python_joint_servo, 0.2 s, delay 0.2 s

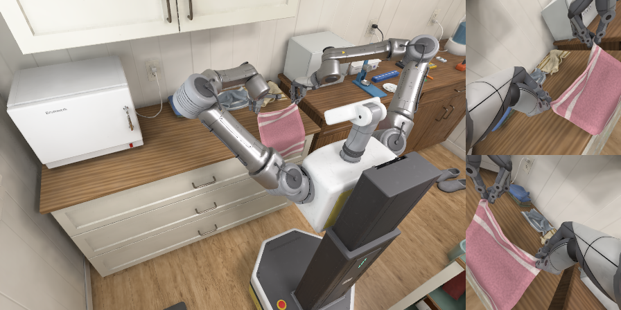R joints 133 73 -114 118 -89 44 -126, 537 -129 627, 8 3 -100, 93 36 9, 0, tips 16 38 135, 25 53 135, 7 56 136, -11 51 131. L joints 131 67 -111 117 -88 43 -126, 536 83 626, 8 -4 -100, -90 43 -9, 0, tips 18 -45 134, 27 -57 137, 7 -57 133, -11 -57 130. Torso joints 539. Base. Camera -358 633 1375, 63 -31 -71, -42 -91 3
right.servo_j([2.317, 1.266, -1.993, 2.067, -1.553, 0.775, -2.200])
right.gripper.move(0.000)
right.move_thumb(0.016, 0.038, 0.135)
right.move_index(0.025, 0.053, 0.135)
right.move_middle(0.007, 0.056, 0.136)
right.move_ring(-0.011, 0.051, 0.131)
left.servo_j([2.292, 1.167, -1.939, 2.036, -1.537, 0.749, -2.190])
left.gripper.move(0.000)
left.move_thumb(0.018, -0.045, 0.134)
left.move_index(0.027, -0.057, 0.137)
left.move_middle(0.007, -0.057, 0.133)
left.move_ring(-0.011, -0.057, 0.130)
torso.move(0.539)
base.move(0.000, 0.000, 0.000)

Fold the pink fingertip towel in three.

right.servo_j([2.222, 1.196, -2.006, 1.994, -1.709, 0.688, -2.107])
right.move_thumb(0.018, 0.056, 0.129)
right.move_index(0.023, 0.044, 0.131)
right.move_middle(0.006, 0.051, 0.133)
left.servo_j([2.229, 1.086, -1.984, 1.968, -1.713, 0.681, -2.039])
left.move_thumb(0.019, -0.059, 0.129)
left.move_index(0.023, -0.043, 0.131)
left.move_middle(0.007, -0.057, 0.134)
